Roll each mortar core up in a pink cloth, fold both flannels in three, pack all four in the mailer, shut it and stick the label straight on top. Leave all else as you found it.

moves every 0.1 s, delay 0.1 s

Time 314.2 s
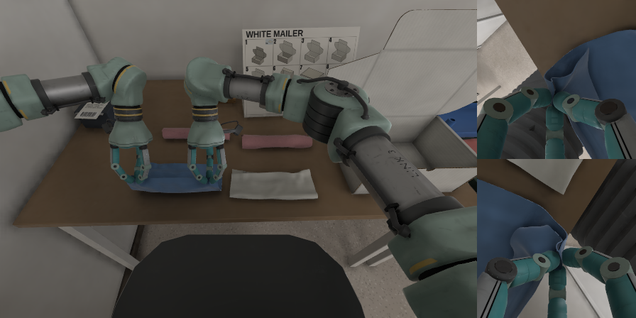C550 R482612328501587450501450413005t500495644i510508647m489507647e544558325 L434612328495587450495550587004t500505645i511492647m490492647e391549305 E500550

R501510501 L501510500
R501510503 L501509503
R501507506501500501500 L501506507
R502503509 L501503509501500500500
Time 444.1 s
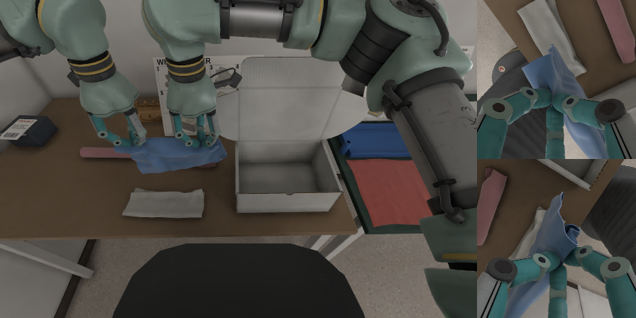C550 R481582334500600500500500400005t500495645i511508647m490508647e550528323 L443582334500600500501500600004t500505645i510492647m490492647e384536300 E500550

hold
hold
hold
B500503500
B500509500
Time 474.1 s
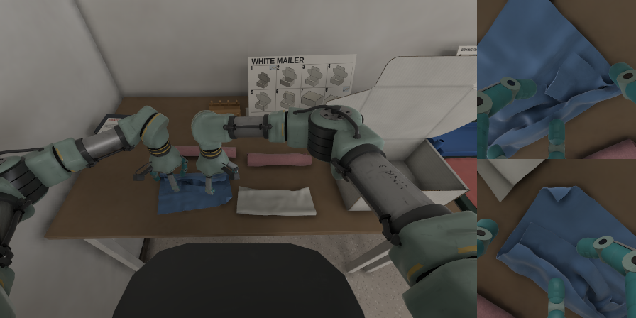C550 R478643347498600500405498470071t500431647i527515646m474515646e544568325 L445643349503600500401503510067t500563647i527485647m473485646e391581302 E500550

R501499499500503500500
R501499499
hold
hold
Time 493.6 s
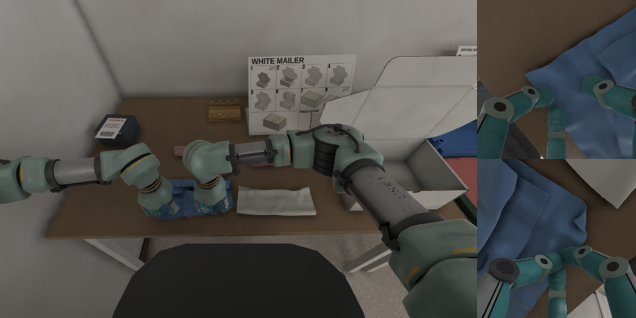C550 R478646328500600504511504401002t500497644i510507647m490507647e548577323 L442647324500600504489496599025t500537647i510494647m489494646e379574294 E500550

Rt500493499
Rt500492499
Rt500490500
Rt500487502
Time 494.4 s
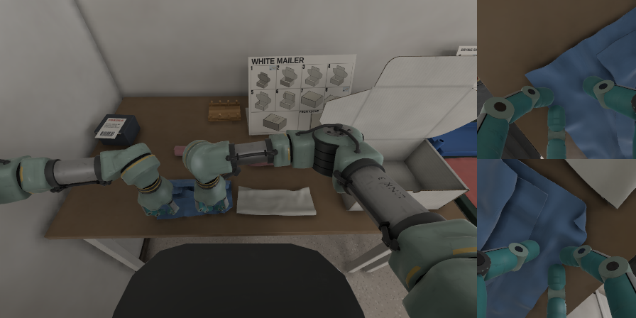C550 R478646328500600504511504401020t500470646i510506647m490506646e548577323 L442647324500600504489496599025t500537647i510494647m489494646e379574294 E500550

hold
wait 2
R500500497 L500500498
R500502496 L500502497
R499505494 L500505496
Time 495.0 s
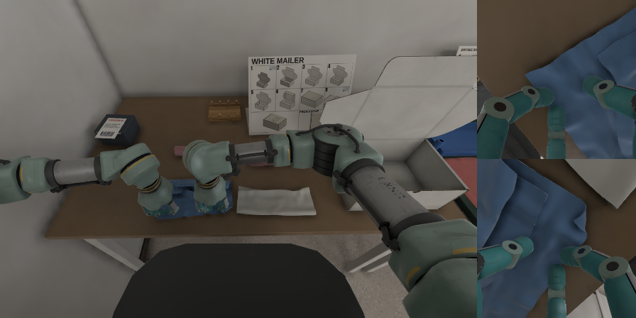C550 R478647328500600504511504401023t500466646i510506647m490506646e548577323 L442647324500600504489496599025t500537647i510494647m489494646e379574294 E500550

R499507493 L500506496e500501500
R500506494 L500506497
R501505497 L501505498
R501504499 L501504499
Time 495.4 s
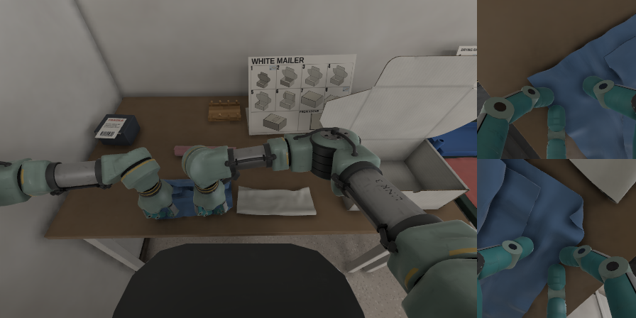C550 R478649326500600504511504401023t500466646i510506647m490506646e547579323 L442649323500600504489496599025t500537647i510494647m489494646e379574294 E500550

R501504499 L501503499
R501503499 L501502499
L501502499
R501502499
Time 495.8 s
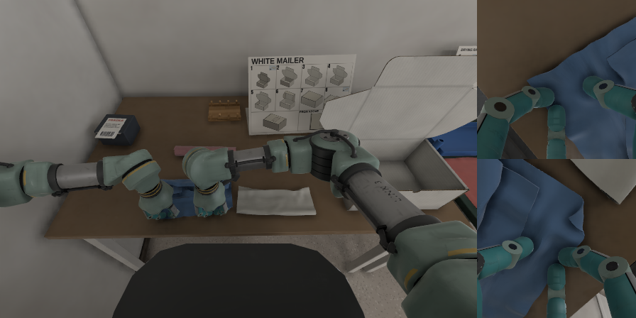C550 R478650326500600504511504401021t500466646i509505646m490506646e547580322 L442650323500600505489495599024t500537647i510495646m490494646e379575294 E500550

hold
hold
Lt500491502
Lt500492503
Lt500491502
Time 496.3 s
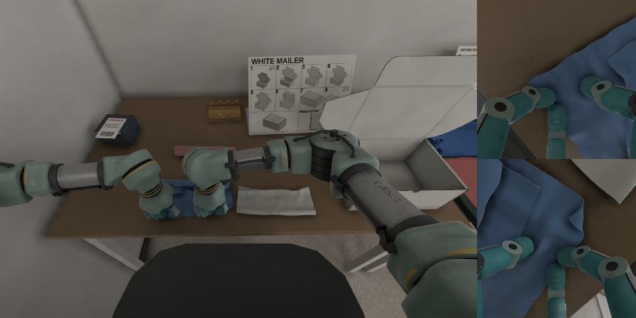C549 R479650326500600504511504401021t500466646i509505646m490505646e549580322 L443650324500600504490496599021t500533648i510495646m490494646e381575295 E500550

Lt500487499
Lt500486498
Lt500485497
Lt500486496
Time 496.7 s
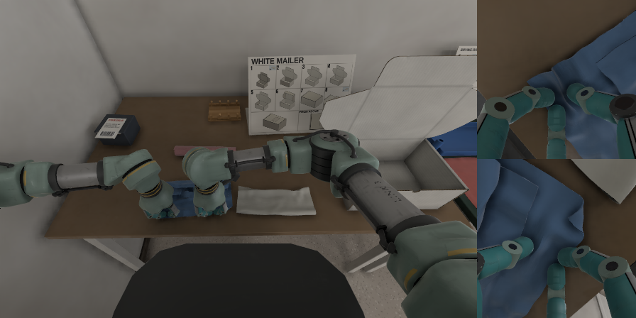C549 R479650326500600504511504401021t500466646i509505646m490505646e549580322 L443650324500600505490495599011t500518648i510495646m490494646e381575295 E500550

Lt500486496
Lt500489496
hold
hold
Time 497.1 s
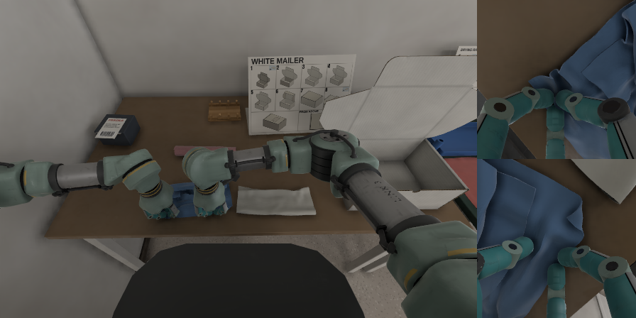C549 R479650326500600504511504401021t500466646i509505646m490505646e549580322 L443650324500600505490495599005t500508646i509494646m490493646e381575295 E500550

Rt500510501
Rt500508503
Rt500508502
Rt500511500
Rt500514498
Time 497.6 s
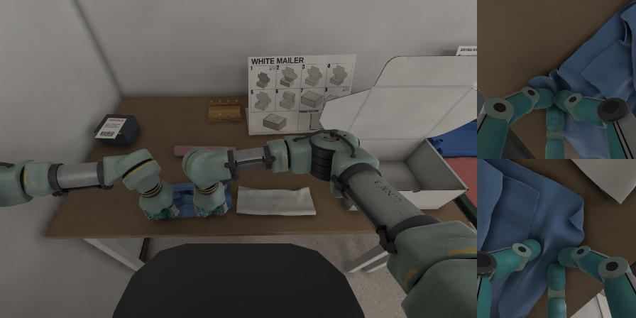C550 R477650326500600505511505401016t500474649i509506646m490506646e547580322 L442650324500600505489495599005t500508646i509493646m490493646e379575294 E500550

Rt500514497
Rt500515496
Rt500512496
Rt500508497
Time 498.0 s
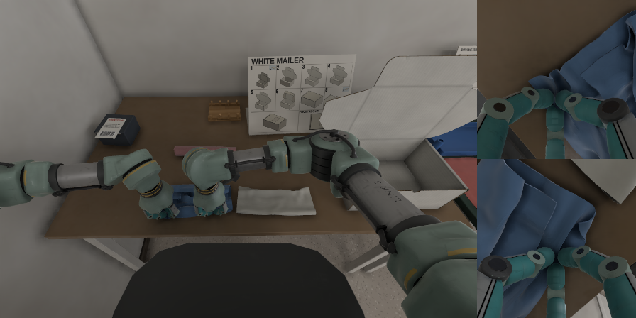C550 R477650326500600505511505401004t500491646i509505646m490505646e547580322 L442650324500600505489495599005t500508646i509493646m490493646e379575294 E500550

hold
hold
R501498498
R501494498
R501490498
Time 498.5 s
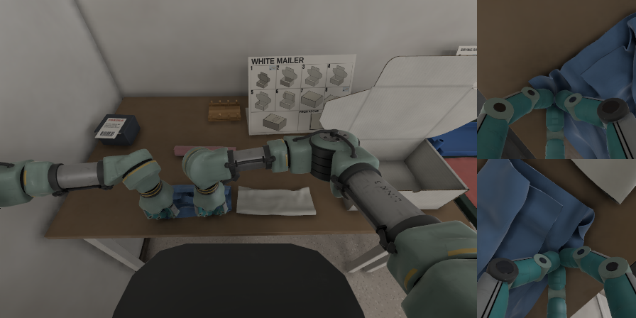C550 R477650326500600504511504401002t500496644i509506646m490506646e547580322 L442650324500600505489495599005t500508646i509493646m490493646e379575294 E500550

R501488499
R501491499
R501495499
hold
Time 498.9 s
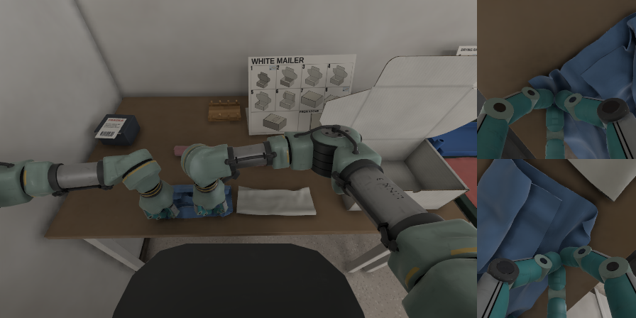C550 R478647326500600504511504401002t500497644i510507647m490506646e547578323 L442650324500600505489495599005t500507646i509493646m490493646e379575294 E500550

hold
hold
Rt500492499
hold
Rt500491500
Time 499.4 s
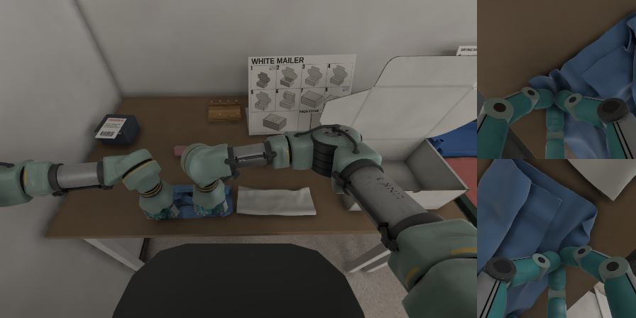C550 R478647326500600504511504401005t500493643i510506647m490506646e547578323 L442650324500600505489495599005t500507646i509493646m490493646e379575294 E500550

Rt500487502
Rt500486503
Rt500486503
Rt500485502
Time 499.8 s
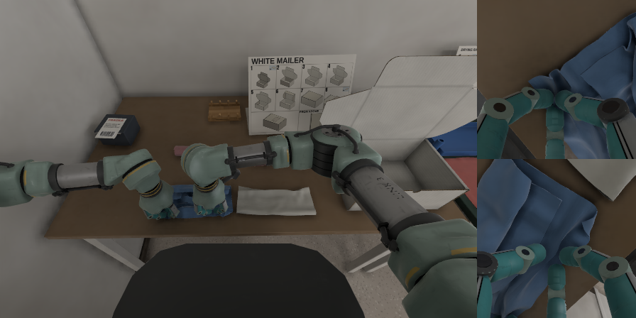C550 R478647326500600504511504401015t500477645i510506647m490506646e547578323 L442650324500600505489495599005t500507646i509493646m490493646e379575294 E500550

Rt500486501
Rt500486500
hold
hold
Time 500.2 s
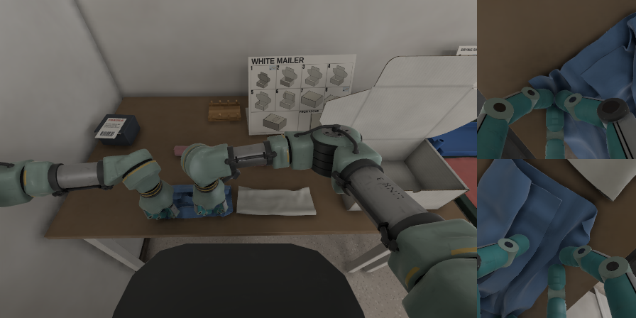C550 R478647326500600504511504401027t500460647i510506647m490506646e547578323 L442650324500600505489495599005t500507646i509493646m490493646e379575294 E500550

hold
hold
Rt500510500
Rt500511500
hold
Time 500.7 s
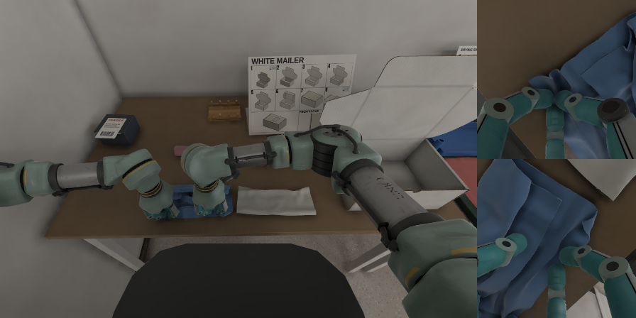C550 R478647326500600504511504401025t500462647i510506647m490506646e547578323 L442650324500600505489495599005t500507646i509493646m490493646e379575294 E500550

hold
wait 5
R500500498
R500501496499501500500
R499503494498501500500
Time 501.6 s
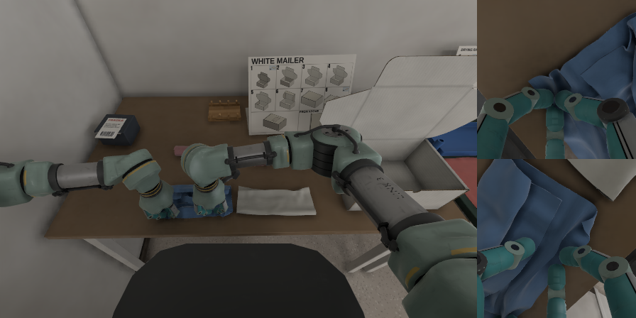C550 R478647326500600504511504401021t500468647i510506647m490506646e547578323 L442650324500600505489495599005t500507646i509493646m490493646e379575294 E500550

R499505494498500500500
R499506495
R500505497499500500500
R501504498
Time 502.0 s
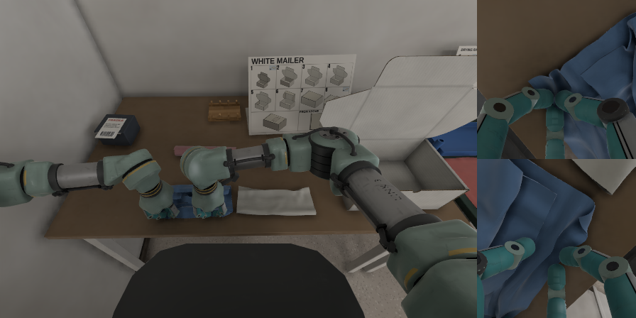C550 R477649324500600502511502401021t500468647i510506647m490506646e546579323 L442650324500600505489495599005t500507646i509493646m490493646e379575294 E500550

R501503499
R501502499
R501502499
hold
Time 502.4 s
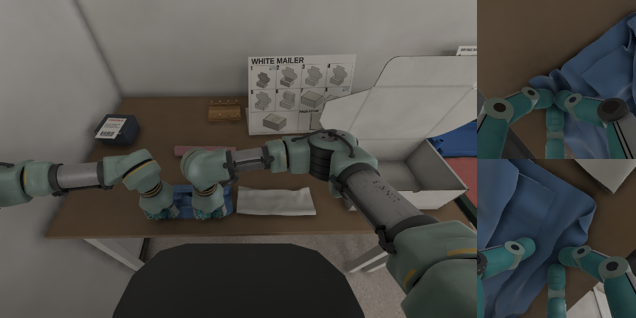C550 R477650324500600502511502401021t500468647i510506646m490506646e546580322 L442650324500600505489495599005t500507646i509493646m490493646e379575294 E500550

hold
R501502499t500487500
hold
hold
hold
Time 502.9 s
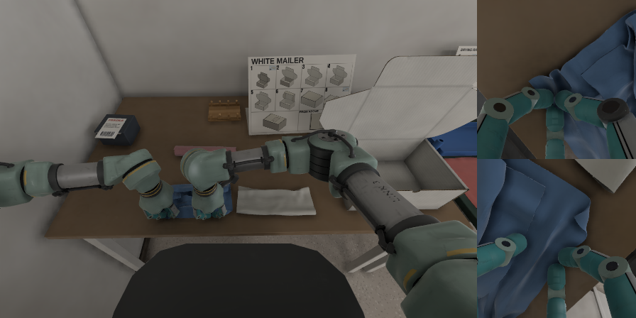C549 R478650324500600502510502401027t500458647i509505646m490506646e548580322 L443650324500600505490495599005t500507646i509493646m490493646e381575295 E500550

hold
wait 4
Rt500512501
Rt500508503
Rt500508503
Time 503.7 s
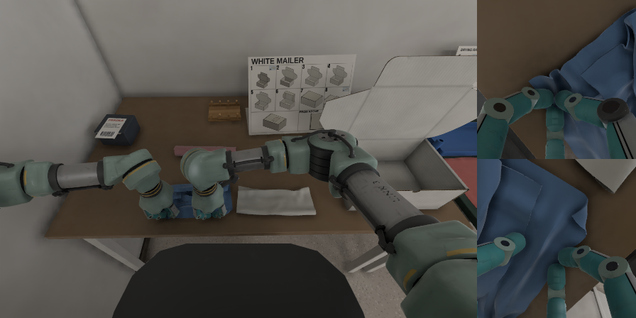C549 R478650324500600502510502401025t500461647i509506646m490506646e548580322 L443650324500600505490495599005t500507646i509493646m490493646e381575295 E500550

Rt500510501
Rt500513500
Rt500514499
Rt500514498
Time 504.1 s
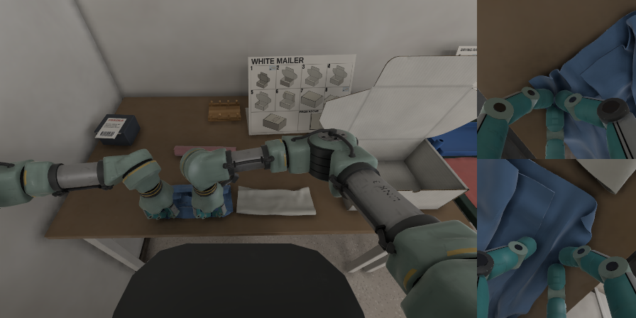C550 R477650324500600503511503401018t500471649i510506647m490506646e546580323 L442650324500600505489495599005t500507646i509493646m490493646e379575294 E500550

Rt500514498
Rt500514497
R502503498t500514497
Rt500512496
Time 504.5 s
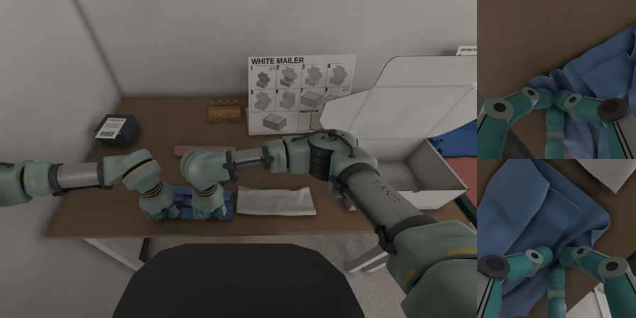C550 R477650324500600502511502401006t500488646i509506646m490505646e546580322 L442650324500600505489495599005t500507646i509493646m490493646e379575294 E500550

hold
hold
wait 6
R502500498500502500500 L500499498500502500500
R502496498501505500500 L500496498500505500500
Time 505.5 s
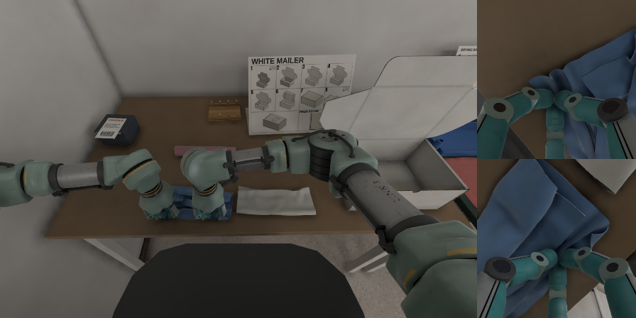C550 R477650324500600502511502401005t500492646i508507646m491507646e546580322 L442650324500600505489495599005t500507646i509493646m490493646e379575294 E500550

R502491499501507500500 L500491499500507500500
R502486500502507500500 L501486500499507500500
R502483501501506500500 L501482501499506500500
R502480501 L501479502
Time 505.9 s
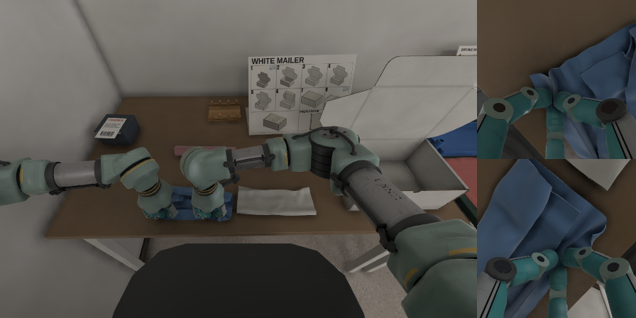C550 R477648324500600503504503400005t500493645i510508647m490508646e547578323 L442648324500600504496496600005t500506645i510492647m489492647e379573294 E500550

R502474505 L501473505499502501500
R501467508499501500500 L501467508
R501462511 L501462511498500500500
R501461513498500500500 L501461512498500500500
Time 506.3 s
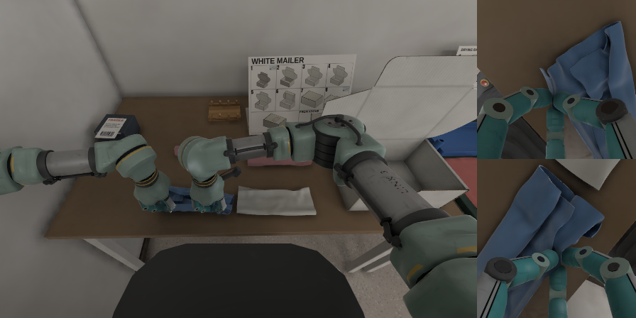C550 R477640326500600503500503400006t500493645i510508647m490508647e547571325 L442640325500600503499497600005t500505645i510492647m489492647e379568296 E500550

R501461514498500500500 L501461513498500500500
R501461514498500500500 L501461513
R501460513 L501460513
R501458513 L501459513499500500500
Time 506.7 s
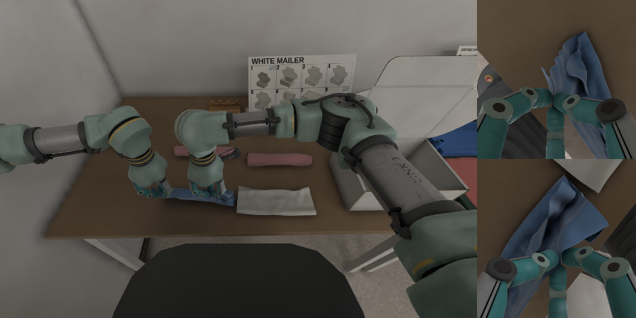C550 R477627330500600501500501400006t500493645i510508647m490508647e547561327 L442626330500600501499499600005t500505645i510492647m489492647e379560298 E500550

R501457513 L501457513
R501455513 L501455513
R501454513 L501454514
R501454513 L501454514
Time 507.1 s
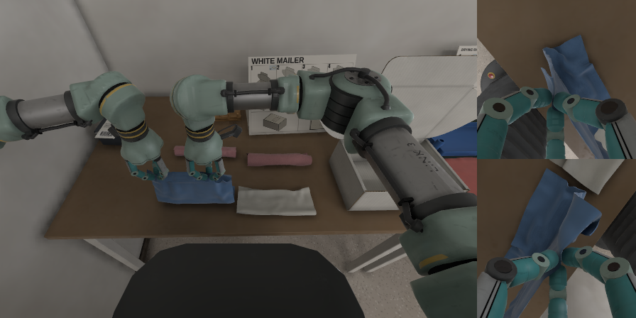C550 R477612335500600500500500400006t500493645i510508647m490508647e547550327 L441612335500600500499500600005t500505645i511492647m489492647e381552300 E500550

R501454513 L501454514
R501454513 L501454513
R501454513 L501454513
R501455513 L501455512500500501500
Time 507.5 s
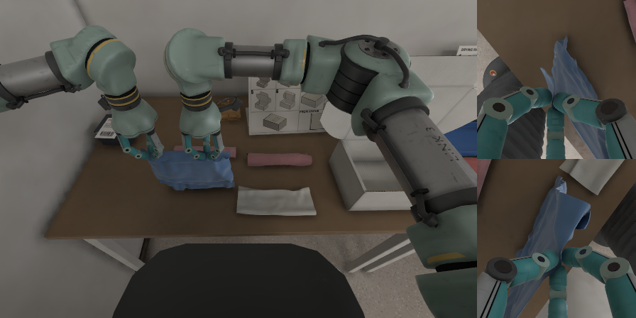C550 R477596341500600500500500400006t500493645i510508647m490508647e546538326 L441596340500600500500500600005t500505644i511492647m489492647e383542302 E500550

R501461511 L501461510
R502470507 L501470507
R502482503 L502482504
hold
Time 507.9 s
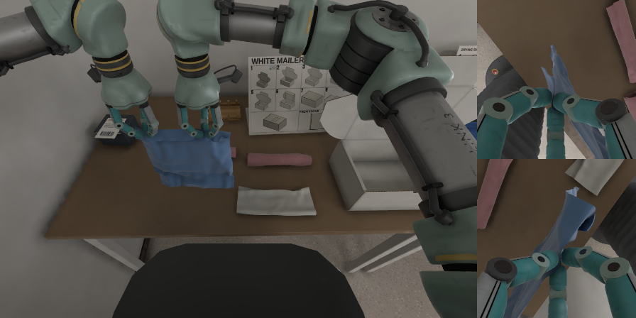C550 R477582345500600500500500400006t500494645i510508647m490508647e545529325 L441582345500600500500500600005t500505644i511492647m489492647e386533303 E500550

R501497500 L501497500
hold
hold
hold
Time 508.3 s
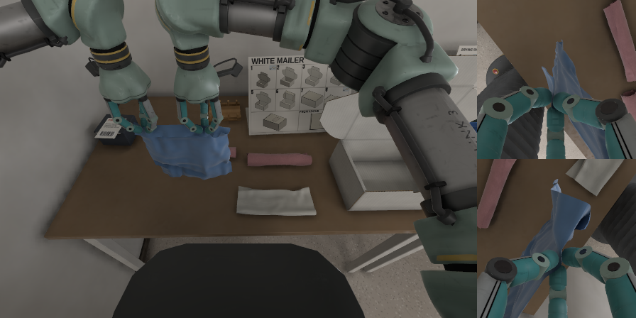C550 R477580345500600500500500400006t500494645i510508647m490508647e544528324 L441580345500600500500500600005t500505644i511492647m489492647e387532303 E500550

hold
hold
hold
hold
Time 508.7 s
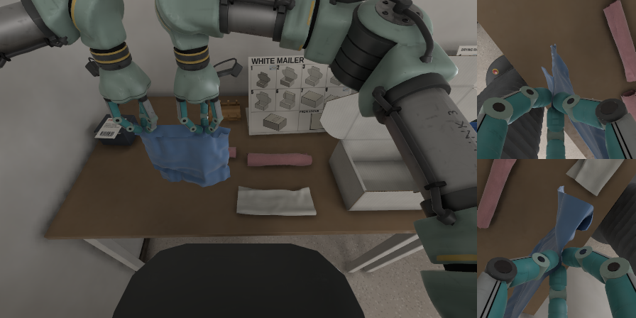C550 R477580345500600500500500400006t500494645i510508647m490508647e544528324 L442580345500600500500500600005t500505644i511492647m489492647e386532303 E500550

hold
hold
hold
hold
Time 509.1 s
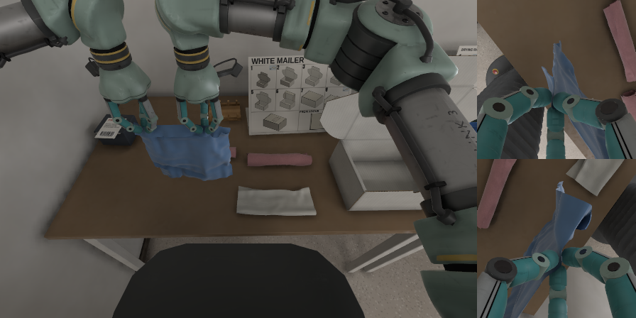C550 R477580345500600500500500400006t500494645i510508647m490508647e544528324 L441581345500600500500500600005t500505644i511492647m489492647e386532303 E500550

hold
hold
hold
hold
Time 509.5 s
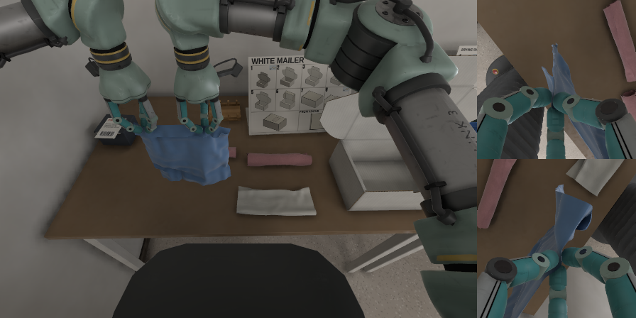C550 R477580345500600500500500400006t500494645i510508647m490508647e544528324 L441581345500600500500500600005t500505644i511492647m489492647e386532303 E500550

hold
hold
hold
hold
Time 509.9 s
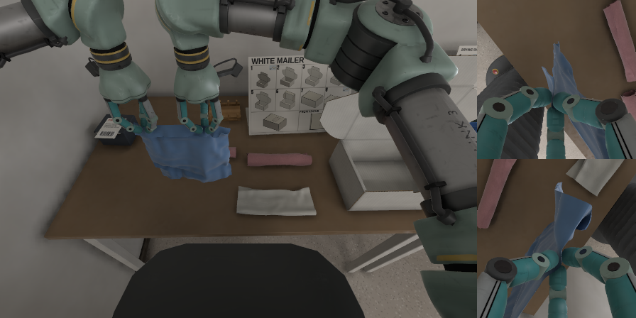C550 R477580345500600500500500400006t500494645i510508647m490508647e544528324 L441581345500600500500500600005t500505644i511492647m489492647e386532303 E500550

hold
hold
hold
hold
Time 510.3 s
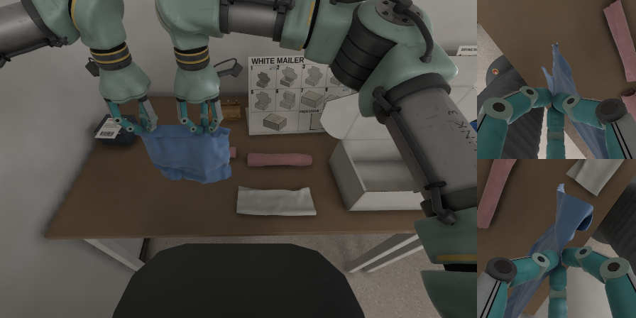C550 R477580345500600500500500400006t500494645i510508647m490508647e544528324 L441581345500600500500500600005t500505644i511492647m489492647e386532303 E500550

hold
hold
hold
hold
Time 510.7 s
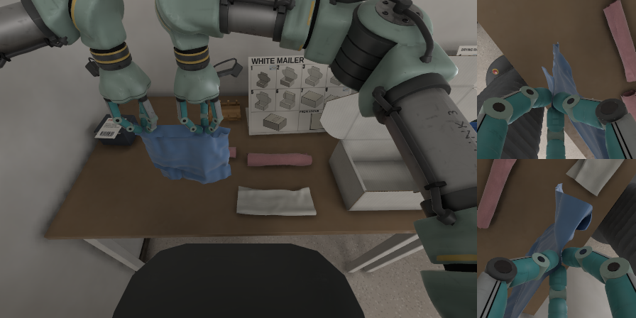C550 R477580345500600500500500400006t500494645i510508647m490508647e544528324 L441581345500600500500500600005t500505644i511492647m489492647e386532303 E500550

hold
R501499493499500500500 L501498493499500500500
R501499486498500500500 L501499486498500500500
R501499476496500500500 L500499477497500500500
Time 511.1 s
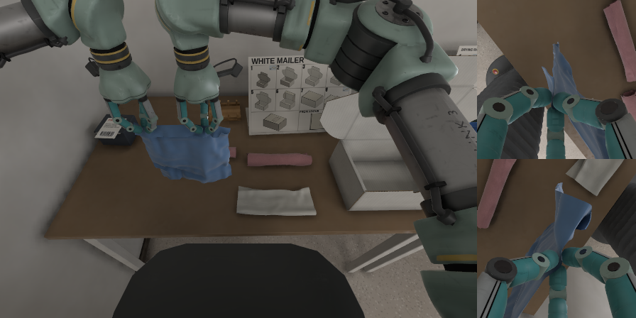C550 R477581345500600500500500400006t500494645i510508647m490508647e544528324 L442581345500600500500500600005t500505644i511492647m489492647e386532303 E500550

R501499469495500500500 L500499469496500500500
R501499466494500500500 L500499465494500500500
R501499465494500500500 L501499464494500500500
R501500465494500501500 L501500465493500500500
